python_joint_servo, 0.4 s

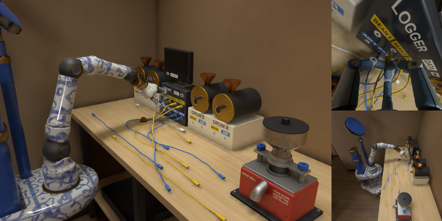R joints -22 14 -9 96 -33 32 113, 654 77 104, 70 -15 -70, 12 -94 32, 1, tips 0 -12 132, 5 1 130, -7 6 132. Torso joints 277. Base. Camera -171 -1165 599, 52 78 -34, 83 -56 -1
arm.servo_j([-0.391, 0.245, -0.150, 1.677, -0.574, 0.556, 1.967])
arm.gripper.move(0.001)
arm.move_thumb(0.000, -0.012, 0.132)
arm.move_index(0.005, 0.001, 0.130)
arm.move_middle(-0.007, 0.006, 0.132)
torso.move(0.277)
base.move(0.000, 0.000, 0.000)

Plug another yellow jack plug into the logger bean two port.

arm.servo_j([-0.386, 0.255, -0.147, 1.659, -0.566, 0.561, 1.958])
arm.gripper.move(0.000)
arm.move_thumb(0.000, -0.006, 0.129)
arm.move_index(-0.001, -0.001, 0.126)
arm.move_middle(0.001, -0.002, 0.124)
